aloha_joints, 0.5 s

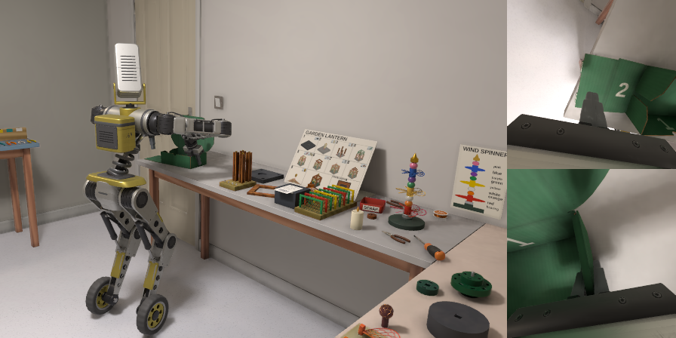R joints 83 38 -102 117 -130 77 -90, 453 -126 25, 45 -3 -89, -8 -100 0, 9. L joints 78 51 -80 92 91 -85 36, 478 235 69, -1 -17 -98, -7 -98 17, 0. Torso joints 355. Base. Camera -1572 -1527 620, 86 44 -25, 46 -89 4
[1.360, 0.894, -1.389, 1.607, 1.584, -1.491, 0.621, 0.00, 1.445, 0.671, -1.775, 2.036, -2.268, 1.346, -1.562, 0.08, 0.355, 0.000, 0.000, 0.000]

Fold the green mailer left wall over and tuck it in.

[1.269, 0.938, -1.426, 1.521, 1.557, -1.382, 0.483, 0.00, 1.438, 0.669, -1.783, 2.032, -2.276, 1.341, -1.562, 0.06, 0.353, 0.000, 0.000, 0.000]
